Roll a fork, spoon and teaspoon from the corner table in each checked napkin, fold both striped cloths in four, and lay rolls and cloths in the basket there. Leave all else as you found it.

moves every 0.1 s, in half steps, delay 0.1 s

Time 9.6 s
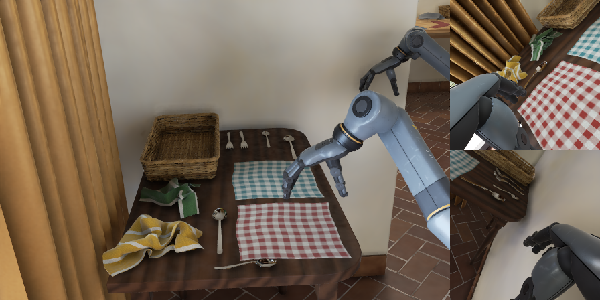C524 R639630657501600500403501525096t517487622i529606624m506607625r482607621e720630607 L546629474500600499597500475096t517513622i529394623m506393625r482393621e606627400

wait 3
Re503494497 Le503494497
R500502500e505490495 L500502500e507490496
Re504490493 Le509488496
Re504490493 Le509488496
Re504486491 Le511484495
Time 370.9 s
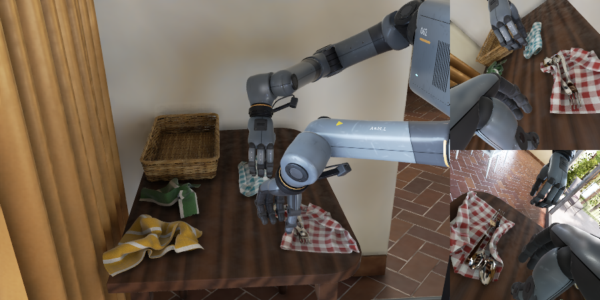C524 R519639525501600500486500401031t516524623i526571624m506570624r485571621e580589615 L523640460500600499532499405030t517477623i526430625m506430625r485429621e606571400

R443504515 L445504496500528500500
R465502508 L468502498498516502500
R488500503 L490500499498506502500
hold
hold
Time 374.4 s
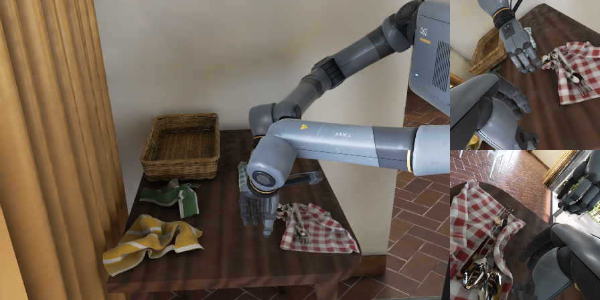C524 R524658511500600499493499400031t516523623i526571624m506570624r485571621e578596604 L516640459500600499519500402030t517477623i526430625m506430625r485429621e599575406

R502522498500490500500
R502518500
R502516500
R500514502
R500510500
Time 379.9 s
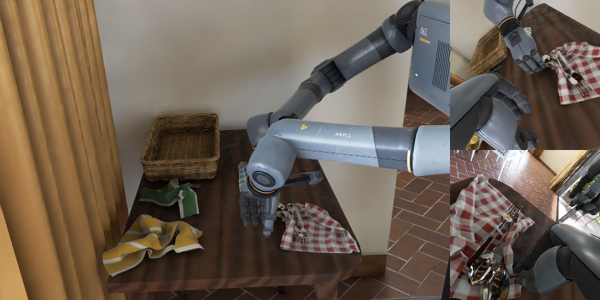C524 R525663510500600499498499400000t516540623i524549624m506546624r487548621e578598601 L516640459500600499519500402030t517477623i526430625m506430625r485429621e599575405

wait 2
R500494500
R498488500
R498486500
R498486500
R498486500
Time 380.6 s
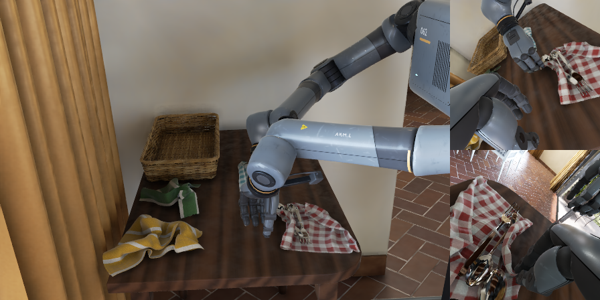C524 R524661510500600499498499400000t516540623i524549624m506546624r487548621e578597602 L516640459500600499519500402030t517477623i526430625m506430625r485429621e599575405

R496488500
R498492500
hold
hold
hold
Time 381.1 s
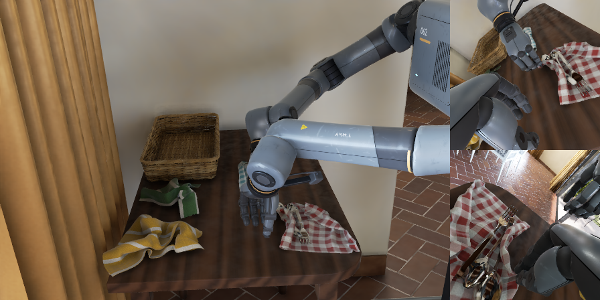C524 R524658510500600499498499400000t516540623i524549624m506546624r487548621e577596602 L516640459500600499519500402030t517477623i526430625m506430625r485429621e599575406

R495494505
R489488511502502500500
R485488512
R485488510
R485490510
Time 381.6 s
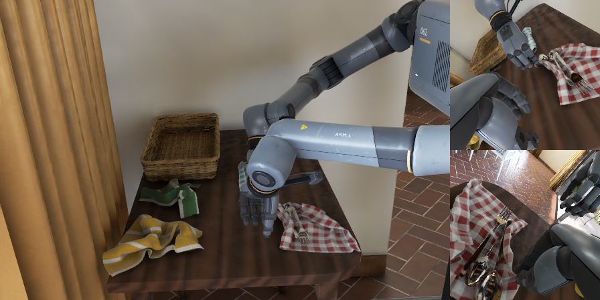C524 R522656512500600500497500400000t516540623i524549624m506546624r487548621e577595603 L516640459500600499519500402030t517477623i526430625m506430625r485429621e599575406

R485492510502502500500
R485494508
R483494506500502500500
R483494506
R483494506500502500500
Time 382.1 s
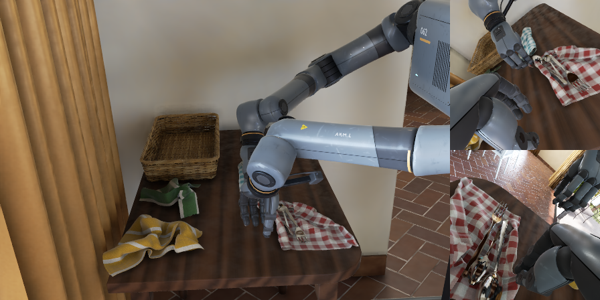C524 R517654514500600500496500400000t516540623i524549624m506546624r487548621e575593602 L516640459500600499519500402030t517477623i526430625m506430625r485429621e599575406

R481494508500504500500
R481496508
R481498506500502500500
R481498506
hold
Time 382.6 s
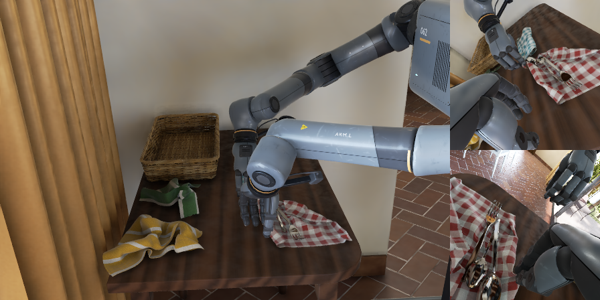C524 R512653516500600500493500400000t516540623i524549624m506546624r487548621e574592601 L516640459500600499519500402030t517477623i526430625m506430625r485429621e599575405

R496498500
hold
hold
hold
hold
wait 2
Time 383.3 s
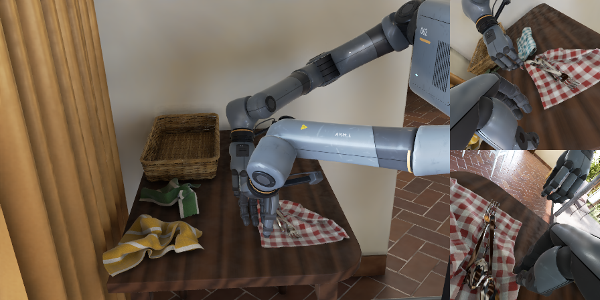C524 R511653516500600500493500400000t516540623i524549624m506546624r487548621e573592600 L516640459500600499519500402030t517477623i526430625m506430625r485429621e599575406

hold
hold
hold
hold
hold
hold
hold
hold
hold
hold
hold
hold
Ri499490495
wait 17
L501502540e487500508
L499506579500502500500
L498508587
L499512575502502500500
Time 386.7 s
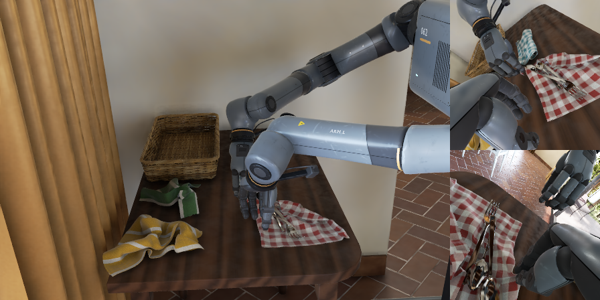C524 R511653516500600500493500400000t516540623i524549624m506546624r487548621e573592600 L516641470500600499518500402030t517477623i526430625m506430625r485429621e596576407

L501518558502504500500
L501522544
L499526528
L500532516502502500500
L501546506
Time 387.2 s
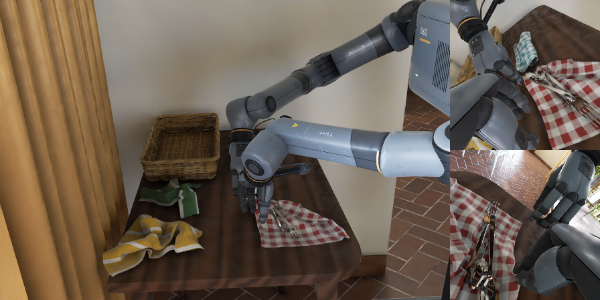C524 R511653516500600500493500400000t516540623i524549624m506546624r487548621e573592600 L515647483500600500516500401030t517477623i526430625m506430625r485429621e591581414

L500554500500500502500
L500538498
hold
hold
hold
hold
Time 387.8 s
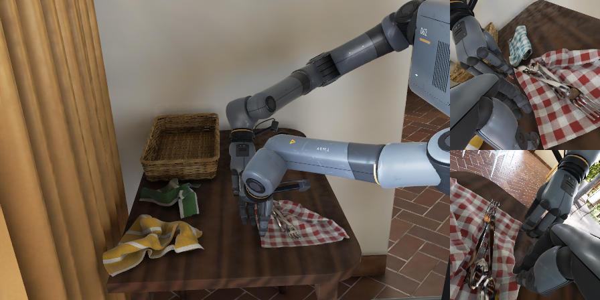C524 R511653516500600500493500400000t516540623i524549624m506546624r487548621e573592600 L515656483499600501516501401030t517477623i526430625m506430625r485429621e591586416

L503508506
L507516511e496502504
L507520511
L503518508
L502518504
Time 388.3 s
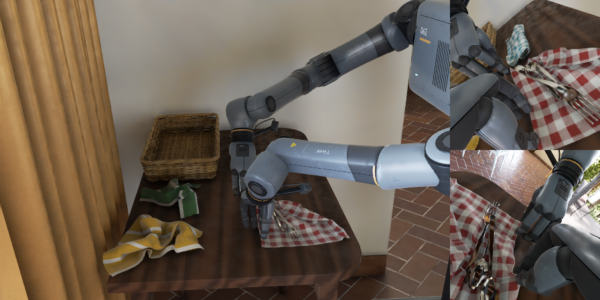C524 R511653516500600500493500400000t516540623i524549624m506546624r487548621e573592600 L516659485500600501516501401030t517477623i526430625m506430625r485429621e590586417

L500516500
L500514500
L500512500
L502510500
L502508500
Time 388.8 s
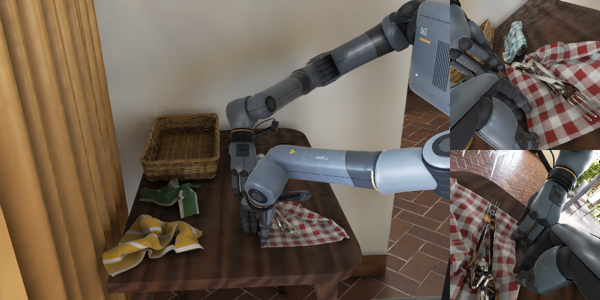C524 R511653516500600500493500400000t516540623i524549624m506546624r487548621e573592600 L516663485499600501516501401030t517477623i526430625m506430625r485429621e590588418

L502510500
L502512500i500499500
hold
Lt500500501
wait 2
L502512500t500497500i500502500m500503500r500504500
Lt500494500i500504500m500505500r501506500
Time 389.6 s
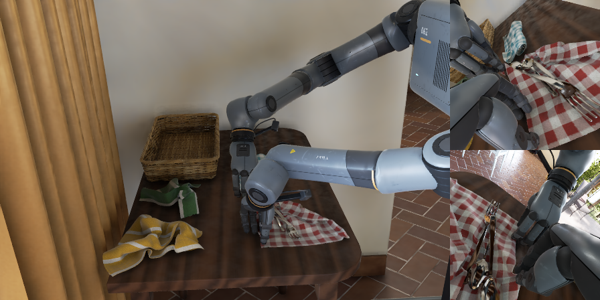C524 R511653516500600500493500400000t516540623i524549624m506546624r487548621e573592600 L516663485499600500516501401030t517477624i526430624m506430625r485429621e590588419

L502512502i500504500m500505500r501506500
Lt500499500i500504500m500505500r501506499
L500514504i500505500m500505500r501506499
Lm500505500r501506500
Li500505500m500506500
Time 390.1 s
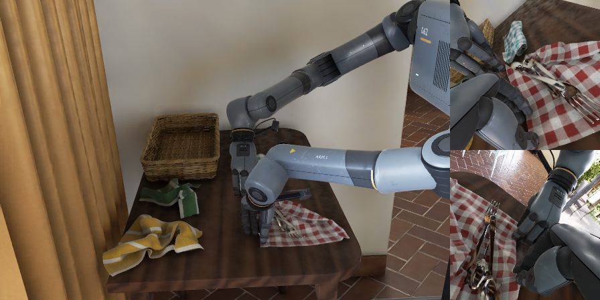C524 R511653516500600500493500400000t516540623i524549624m506546624r487548621e573592600 L516663486499600500516500401024t516477624i525436625m506438625r486439621e590588419

L502514500i500505500m500506500r500505500
Li500505500m500506500r500506500
Li499506500m500506500r500506500
Li499506500m500506500r500505500
Li499507499m500506499r501506500
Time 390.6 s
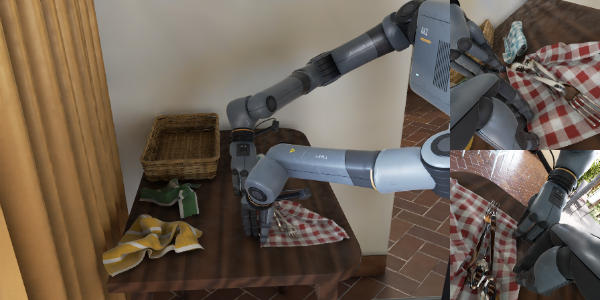C524 R511653516500600500493500400000t516540623i524549624m506546624r487548621e573592600 L516663487499600501516501401016t516478624i524443625m506448625r487448621e590589419

L502512498i499507499m500505499
Li499507499
Li499506499
L504510496t501489499i500504499
L504508496t502481497i499507497m500503499
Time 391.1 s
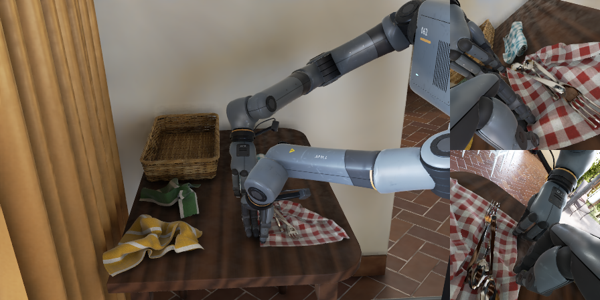C524 R511653516500600500493500400000t516540623i524549624m506546624r487548621e573592600 L516663486499600501516501401008t516476624i524450625m506453624r487452621e590589419

L502506498t503475493i499511495m500505497
L502504500t503477493i499512495
L500500500
Lm500502499
L500500500
Lt503482494
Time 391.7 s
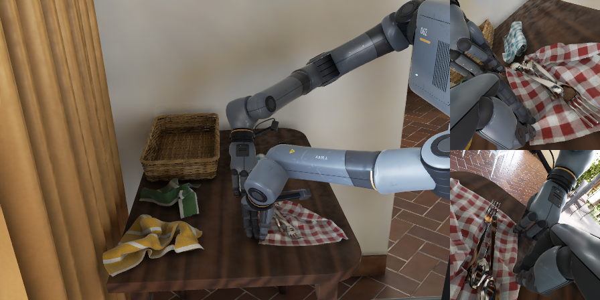C524 R511653516500600500493500400000t516540623i524549624m506546624r487548621e573592600 L516663486499600501516501401000t516466623i523453624m506456622r487452621e590589419

hold
Li499511495
Lt503482494
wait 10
L500494498
L498488496
Ri499490495 L498484496
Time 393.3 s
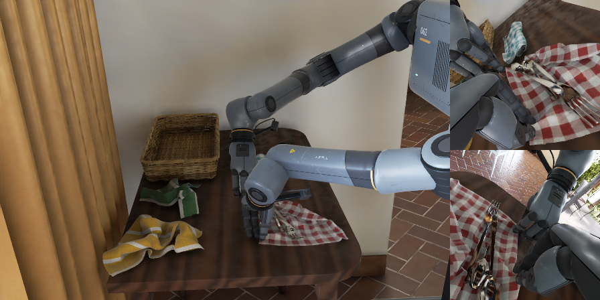C524 R511653516500600500493500400000t516540623i524549624m506546624r487548621e573592600 L516663486499600501516501401000t516466623i523453624m506456622r487452621e590588418

L498484496
L498484496
L498484496
L498490496
hold
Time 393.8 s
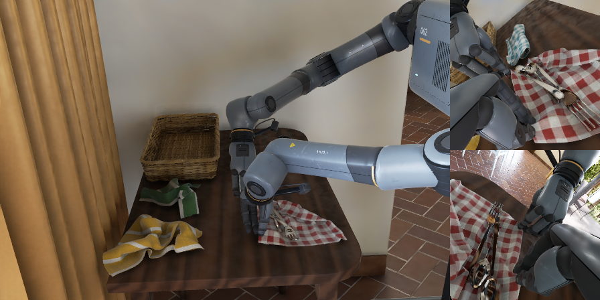C524 R511653516500600500493500400000t516540623i524549624m506546624r487548621e573592600 L516658485499600501516501401000t516465623i523453624m506456622r487452621e590587417

hold
hold
hold
R500498496 L493500495
R497496490 L486498487
R494496487 L482498484498500500500
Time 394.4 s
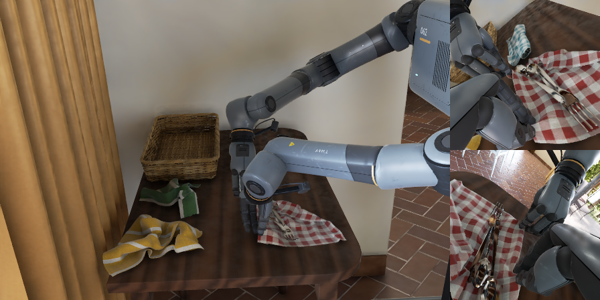C524 R510653516500600500493500400000t516540623i524549624m506546624r487548621e573592600 L515658484499600501516501401000t516465623i523453624m506456622r487452621e590586417

R494496487 L482498486
R497496488 L482498486
R497494490 L484498488
R495494491500502502500 L482498488
R495496489 L482498486498500500500
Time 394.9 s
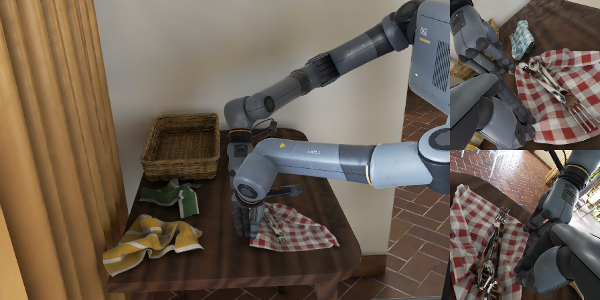C524 R509652512500600500493500400000t516540623i524549624m506546624r487548621e572591596 L510657480500600500516500401000t516465623i523453624m506456622r487452621e587586420

R495498489500502500500 L482496486
R495496489500504500500 L482498488
R495496491500504500500 L480498488
R495498491 L480498488
R493498489500502500500 L480496488
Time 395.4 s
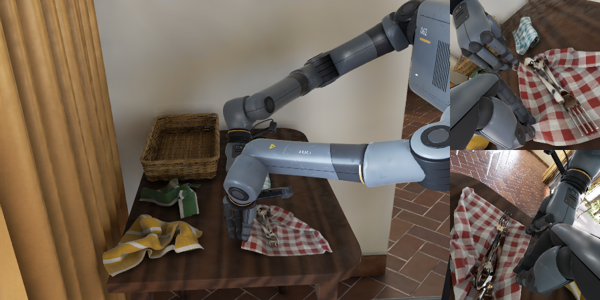C524 R507651510500600500490500400000t516540623i524549624m506546624r487548621e571591594 L505657477500600500516500401000t516465623i523453624m506456623r487452621e585586422

R493496489500504500500 L480498488
R491496491 L481498490
R493496491500502500500 L481496490
hold
L496500498
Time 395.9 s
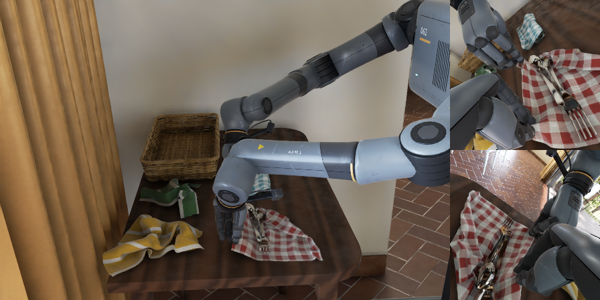C524 R505650507500600500488500401000t516540623i524549624m506546624r487548621e570590591 L500656474500600500516500401000t515465623i523453624m506456623r487452621e582585425

R500500502
hold
L502500500
R504498502500500504500 L508494499500500502500e506492485
R510498503501500508500 L512488499500500504500
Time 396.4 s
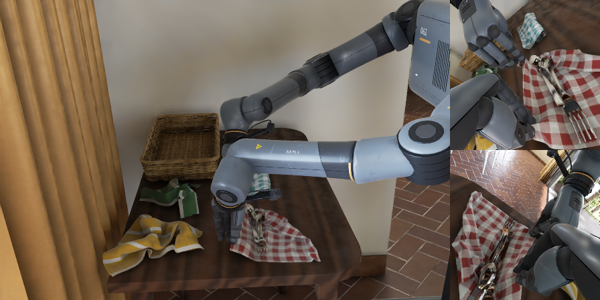C524 R505650506500600500488500401000t516540623i524549624m506546624r487548621e570590591 L499656474500600500516500401000t515465623i523453624m506456623r487452621e582585426

R514498502499500508500 L516484498499500506500
R512496503499500508500 L518486500499500506500
R512498503501500510500 L516488500501500506500
R512500501501500510500 L516490500501500506500
R512500503499500508500 L518492500501500506500
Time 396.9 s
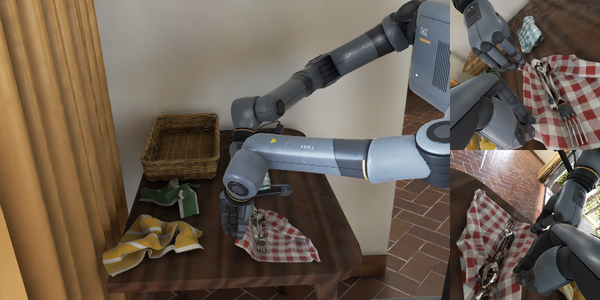C524 R508650507491600500488499401000t516540623i524549624m506546624r487548621e572592596 L503653474494600499516500401000t515465623i523453624m506456623r487452621e586583419

R514500502499500508500e508500519 L518490500501500506500
R514500500501500508500 L520492502501500506500
R512498501499500508500 L520492502501500508500
R512500501499500508500 L520494500499500508500
R512502501501500508500 L520494500499500508500
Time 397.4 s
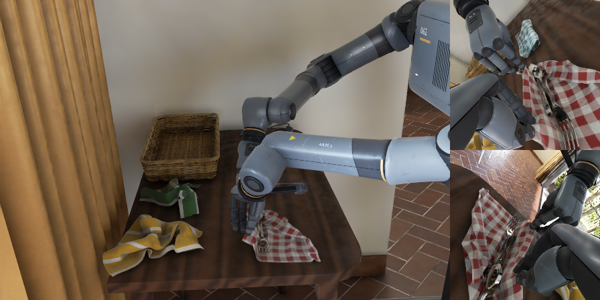C524 R512649507482598500488497401000t516540623i524549624m506546624r487548621e575593601 L509650474486599499516501401000t515465623i523453624m506456623r487452621e593582412

R514502502501500508500 L522496501501500506500
R514502502499500508500 L522498501501502506500
R514504500499500508500 L520500502501500508500
R514506500501500508500 L520502500501500508500
R514508500501500506500 L520504500499500508500
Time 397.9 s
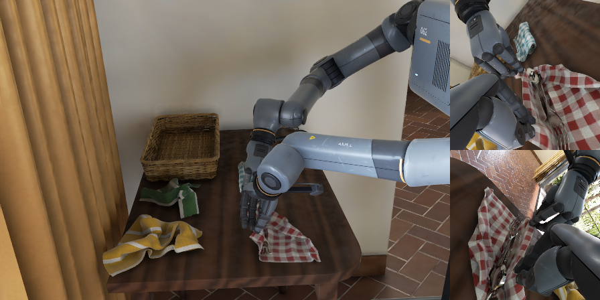C524 R515650508475597500488497401000t516540623i524549624m506546624r487548621e579596604 L514650474479598499516503401000t515465623i523453624m506456623r487452621e599581407

R512508501501500506500 L520508500499500508500
R512508501499500508500 L520510502501500508500
R512508501499500508500 L518510500501500510500
R512508501501500506500 L518512500499500510500
R510508501501500506500 L516514500499502508500
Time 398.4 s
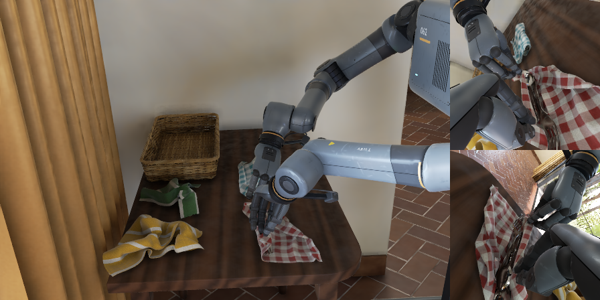C524 R518652508468595500488496401000t516540623i524549624m506546624r487548621e582599606 L519652474470596499515504401000t515465623i523453624m506456623r487452621e605581404

R510510501501500506500 L514516500501500508500
R508510499499500506500 L512516501501500508500
R510512499499500506500 L512518501499500508500
R508512499501500506500 L510516501499500508500
R504506500500500504500 L506510501
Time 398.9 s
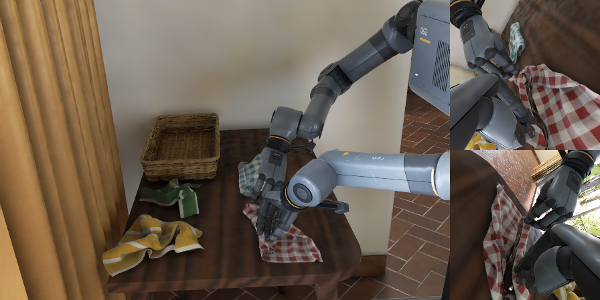C524 R520655508464593500488495401000t516540623i524549624m506546624r487548621e585602607 L522656474464593499515504401000t515465623i523453624m506456623r487452621e609583403

R502502502 L502504500500500502500
hold
hold
R502502500 L502500500
R504502502 L504502500
R506504501 L504502500
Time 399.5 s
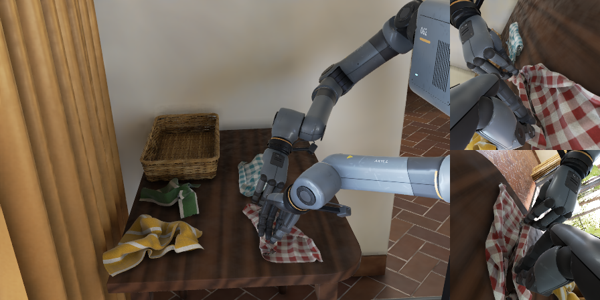C524 R521656508462593500488495401000t516540623i524549624m506546624r487548621e586603607 L522657474462593499515505401000t515465623i523453624m506456623r487452621e610583403

R504504502 L504502500
hold
R502500500
hold
hold
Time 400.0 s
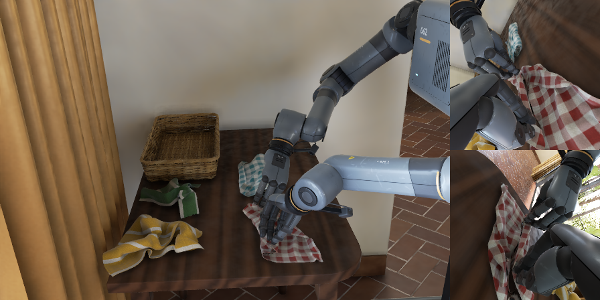C524 R522657508462593500488495401000t516540623i524549624m506546624r487548621e587603607 L523658474462593499515505401000t515465623i523453624m506456623r487452621e611583403

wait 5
Rt503516494i500496498m500499499r500503500 Lt503486495i499507497m500499500r500497500
R500498502t502503498i500505499m500509500r499506499 L500498500t502496499i501495501m500493501r499493500
Rt501490500i501514501m500515501r499516500 Lt502506500i501484501m500482502r499484500
Rt501485501i501515500m500516501r499513500 Lt501508501i502481501r499487500
Rt500485501i501513499m500512500r499508500 Lt501509501i502484499m500488500r499492499
